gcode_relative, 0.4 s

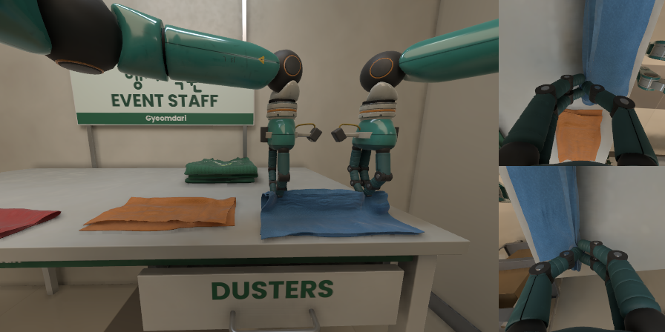R 543 -258 857, 4 0 -100, 100 0 4, 0, tips 0 -8 144, 12 2 147, -12 2 146. L 540 -65 858, 4 0 -100, -100 -1 -4, 0, tips 0 8 145, 12 -3 147, -12 -2 146. Base. Head 0 9. Camera 187 0 961, 99 0 -15, 0 -100 0

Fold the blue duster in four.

T1 G91 G1 X25.2 Y0.2 Z-22.1 A0.1 B2.7 C0.0 S0.0
T2 G91 G1 X24.7 Y0.3 Z-22.1 A0.0 B2.7 C0.0 S0.0
